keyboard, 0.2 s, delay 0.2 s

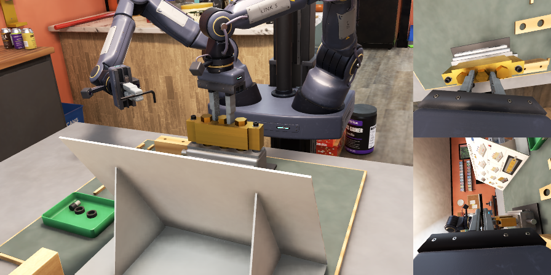R -202 323 1017, 56 0 -83, 0 100 0, 6. L 12 375 955, 0 100 0, -75 0 66, 35. Base. Camera 542, -3 41 91, 100 8 0

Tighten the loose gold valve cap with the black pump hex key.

R> x6 L> q26
